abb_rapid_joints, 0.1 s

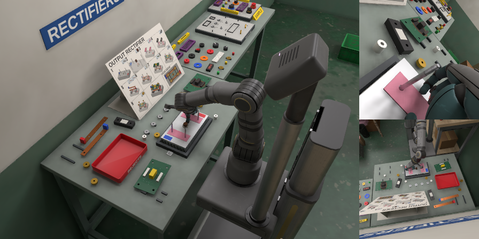R joints 82 -8 78 132 -39 53 108, 359 -122 44, -1 -2 -100, 3 -100 2, 21, tips 14 16 91, 14 61 92, 6 37 55. Torso joints 421. Base. Camera -82 774 1032, 35 -62 -71, -87 -49 0
MoveAbsJ [82.5,-7.7,77.6,131.8,-39.2,52.9,108.1], vmax, fine, tool0;
g_MoveTo 20.5;
Set_thumb [13.8,16.0,91.0];
Set_index [13.9,61.2,91.8];
Set_middle [5.6,37.0,55.3];
Set_torso [421.1];
Set_base [0.0,0.0,0.0];

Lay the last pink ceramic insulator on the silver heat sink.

MoveAbsJ [82.2,-8.0,77.1,131.7,-38.9,52.8,107.7], vmax, fine, tool0;
g_MoveTo 23.5;
Set_thumb [13.8,13.4,91.0];
Set_index [13.9,63.7,91.8];
Set_middle [5.6,37.0,56.2];
Set_base [0.0,0.1,0.0];
